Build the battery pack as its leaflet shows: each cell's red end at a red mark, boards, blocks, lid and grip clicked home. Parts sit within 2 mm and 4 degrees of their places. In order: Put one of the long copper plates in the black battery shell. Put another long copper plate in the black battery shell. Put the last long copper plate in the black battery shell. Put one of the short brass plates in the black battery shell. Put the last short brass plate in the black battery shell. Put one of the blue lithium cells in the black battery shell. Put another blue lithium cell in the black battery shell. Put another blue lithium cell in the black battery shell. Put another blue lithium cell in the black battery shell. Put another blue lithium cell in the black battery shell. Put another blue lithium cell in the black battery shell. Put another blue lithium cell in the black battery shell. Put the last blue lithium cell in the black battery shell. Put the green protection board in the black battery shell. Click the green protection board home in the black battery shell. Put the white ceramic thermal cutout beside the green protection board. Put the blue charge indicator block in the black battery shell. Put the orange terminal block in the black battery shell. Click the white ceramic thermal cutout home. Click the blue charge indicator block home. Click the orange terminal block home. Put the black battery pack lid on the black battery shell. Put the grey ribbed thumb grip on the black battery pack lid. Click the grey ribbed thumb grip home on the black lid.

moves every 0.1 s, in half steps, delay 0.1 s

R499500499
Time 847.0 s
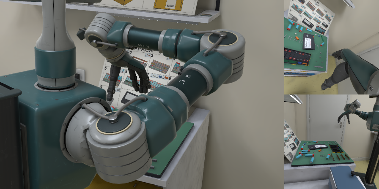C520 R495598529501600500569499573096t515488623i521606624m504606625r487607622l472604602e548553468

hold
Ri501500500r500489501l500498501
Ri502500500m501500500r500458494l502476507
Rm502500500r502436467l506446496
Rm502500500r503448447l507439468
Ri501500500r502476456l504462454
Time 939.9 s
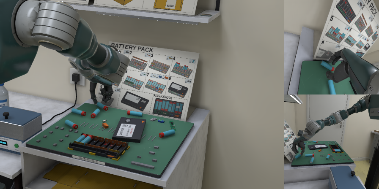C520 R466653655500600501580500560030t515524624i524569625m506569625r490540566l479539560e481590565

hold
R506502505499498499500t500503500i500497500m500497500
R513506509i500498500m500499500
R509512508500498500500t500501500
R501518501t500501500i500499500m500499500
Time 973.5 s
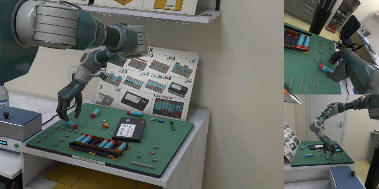C520 R442653607500600500427500432031t515524625i524569625m506569625r490540566l479539560e497570566

hold
R497500497
hold
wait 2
R500512500t500502500m500499500
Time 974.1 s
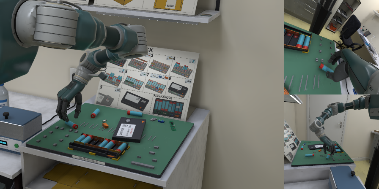C520 R442653607500600500427500432031t515524625i524569625m506569625r490540566l479539560e497570567

R503524500500498500500t500506499i499498500m500497499r500500499l500500499
R501526499t500503500i500499500m500498500r500501500l500501500
R499524499t500503499m500499500r500501500l500501500
R497518497t501507498i500497499m500497499r500500498l500500499
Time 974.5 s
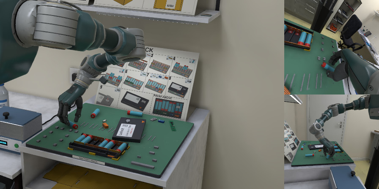C520 R443658607500600500427500431025t515528624i524568625m506567625r490540566l479539559e495572566

R497510497t500501500i500501500m500499500r500499500l500499500
R499504499t500504499i500498500m500498499r500500499l500500499
Rt500507498i499496499m500496499r500500497l500500498
R496500499t500496501i500499501m500501501r500500501l500500501
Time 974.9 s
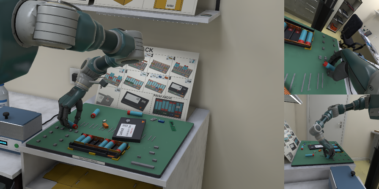C520 R443660607500600500427500431020t515532623i524567625m506565624r490540565l479539558e494574566

hold
Rt499492502r500500502
Rt499500501i500498500m500498500
Rt500505500i500493500m500494500
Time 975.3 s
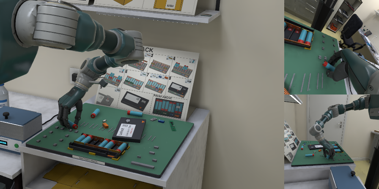C520 R443661607500600500427500431025t515527625i524567626m506567626r490540566l479539560e494574566

Rt500507500
Rt500507500i500494500m500495500
Rt500501499i500498499
Rt500506498i499495499m500497499l500500499
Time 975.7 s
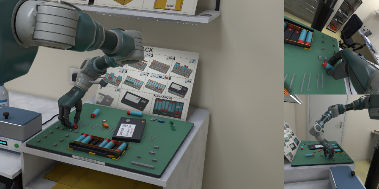C520 R443660607500600500427500431016t515531625i524561626m506561626r490540566l478539560e494574566

R499500499t501512496i499493498m500495498r500500497l501500497
Rt502517495i499492498m499494497
Ri499492497r500500497
Rt502516495i498491497m499493497r500500497l501500497
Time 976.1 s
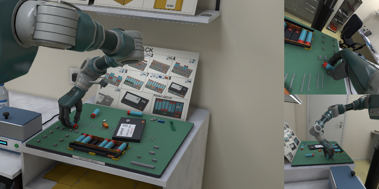C520 R443661607500600500427500431014t515532624i524560626m506560626r490540563l479539557e494574566

hold
Rr500500497
Rr500500497l500500498
R499498499
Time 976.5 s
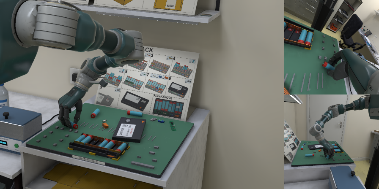C520 R443661607500600500427500431014t515532624i524560626m506560625r491540560l479539554e494574566

R499488499
R499474499r499501498l500501499
R504460493501504501500e524474494
R512452484501512501500e542464484
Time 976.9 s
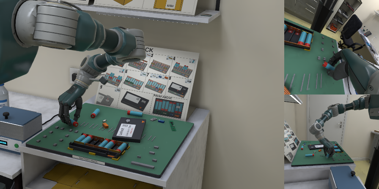C520 R443657607500600500427500431014t515532624i523560626m506560625r490540558l479540553e495573566

R531460466501524501500m500493497r500501499l500501499
R551474446503536503500
R568486430504550504500
R578494419506558503500r500502499l500501499e601480376
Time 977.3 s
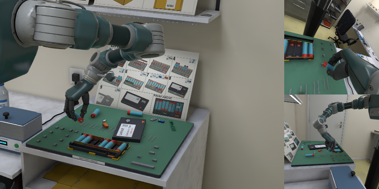C520 R452649598499600503414500449014t515532624i523560626m506560625r490541557l478541552e510566557

R579500415506560503500e589474365
R578500417507560501500e573476356
R576500418506558500500e556476354
R572500420506556500500e538478356
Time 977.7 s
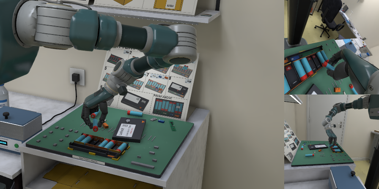C520 R470649580500600509400500492014t515532624i523560626m506560625r490543556l478542551e530561527

R564500429506550500500e521480371
R555502439504542498500
R540506458501532499500
R527510470501522499500
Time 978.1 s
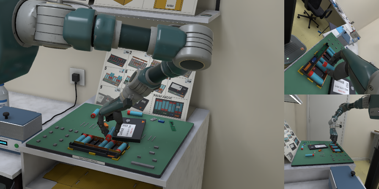C520 R484649566504599512404500528014t515532624i523560626m506560625r490543556l478542551e536556499

R513512482501512499500
R504514490
R500512497
R497506500500502500500
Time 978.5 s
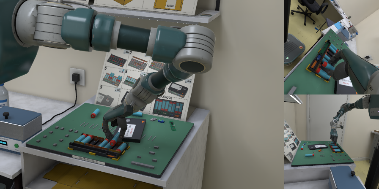C520 R487652563505599512406500535014t515532624i523560626m506560625r490543556l478542551e536556493

hold
hold
hold
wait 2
R497506497500502500500
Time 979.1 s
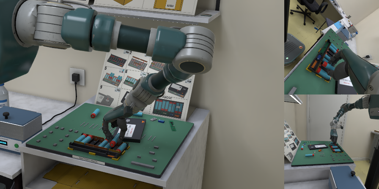C520 R487653563505599512407500536014t515532624i523560626m506560625r490543556l478542551e536556493

R497512497499504501500
R497510497
R496506499
R494504497500500500500
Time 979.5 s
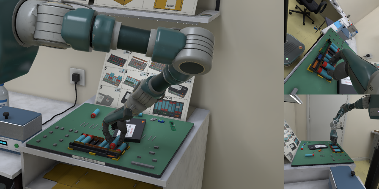C520 R487655563504599512407499538014t515532624i523560626m506560625r490543556l478542551e535557494

R494502495499500501500
R496502496496500502500
R497502497494500500500
R497502500493500502500
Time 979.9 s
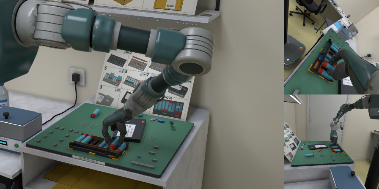C520 R486656562503599510407499538013t514532624i523560626m506560626r490543556l478542551e535558494

R497502500490500505500
R499502499490500505500
R499502499493500502500
hold
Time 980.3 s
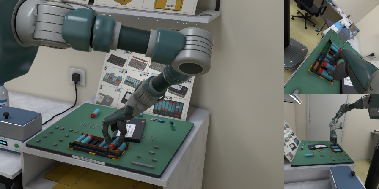C520 R486656562501600503407499538013t514532624i524560626m506561626r490543556l478542551e535558496

hold
R497502497499500501500t502511497i499493498m500494497
Rt501504499i500498499m500498499
Rt500499500i500501500m500501500
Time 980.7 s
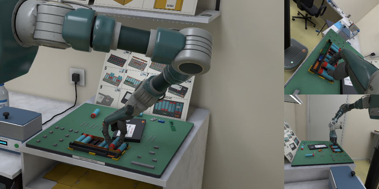C520 R486656562500600502407499538014t514532624i524560626m507561626r490543556l478542551e535558497

Rt500498500i500501500m500501500
Rt500498500i500502500m500501500
Rt500497500i500503500m500502500
Rt501493501i500508500m500506500r500499501l500499501
